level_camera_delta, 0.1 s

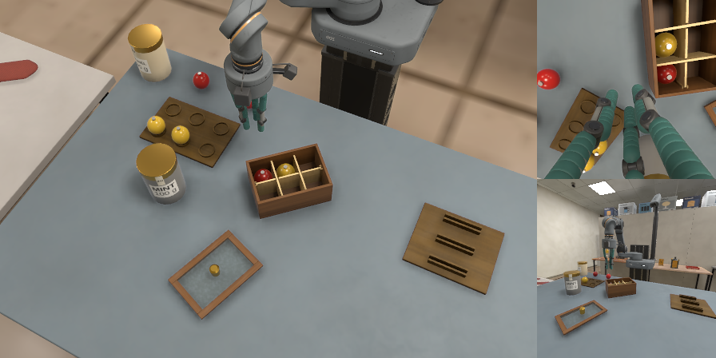R -82 990 751, 0 100 -1, 75 0 -66, 24. Base. Camera 1142, -4 86 51, 100 5 0

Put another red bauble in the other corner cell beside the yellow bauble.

R494504540501481499500
